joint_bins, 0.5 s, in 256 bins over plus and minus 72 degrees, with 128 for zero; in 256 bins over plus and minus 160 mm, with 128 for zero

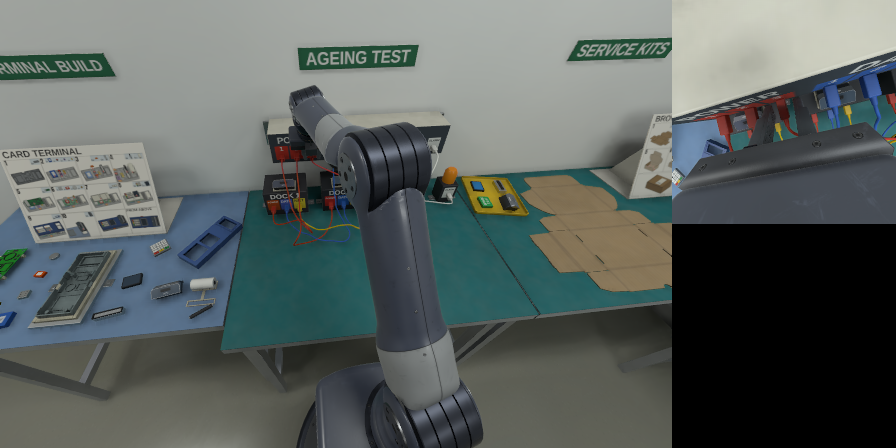R joints -15 43 50 -9 58 18, 715 148 225, 50 0 -87, 0 -100 0, 29. Torso joints 429. Base. Head -6 47. Camera 21 146 654, 68 -7 -73, -10 -99 0

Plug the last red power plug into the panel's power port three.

124 106 151 126 127 133 68 128 128 128 128 128 128
